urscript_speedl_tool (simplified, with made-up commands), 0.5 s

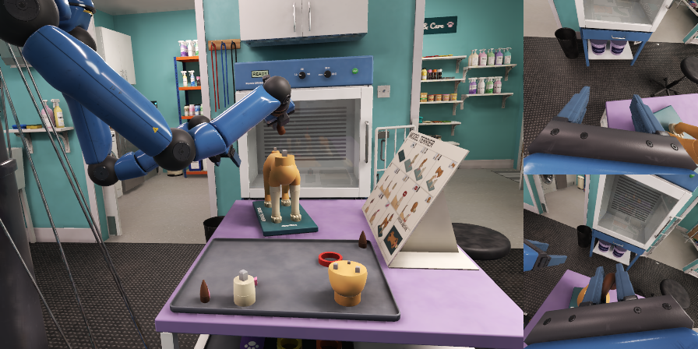R 47 89 1170, 3 44 90, 88 -44 18, 21. L -134 235 1293, 29 64 71, 93 0 -37, 73. Base. Camera 393, -1 22 98, 100 4 0

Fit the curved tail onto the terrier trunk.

right: speedl(in_tool([0.001, -0.017, 0.068, 0.60, -0.37, 0.13]), a=5)
right: rq_move(255)
left: speedl(in_tool([0.000, 0.000, 0.000, 0.00, 0.00, 0.00]), a=5)
left: rq_move(57)
set_base([0.000, 0.000, 0.000])
